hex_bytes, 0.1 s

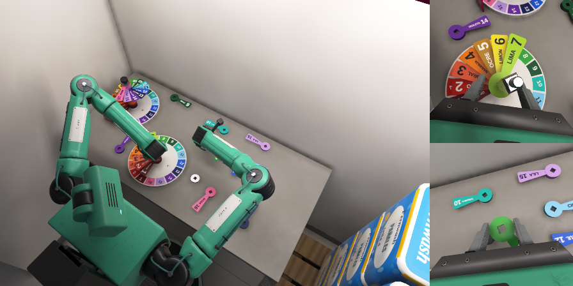R 9 1265 825, 34 83 45, 80 0 -60, 48. L -303 1268 765, -22 84 49, 91 0 41, 64. Base. Camera 1371, 0 84 54, 100 1 0

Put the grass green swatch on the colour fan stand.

7EE79977D8E48036A69DC86980A7958008008006A6800800800
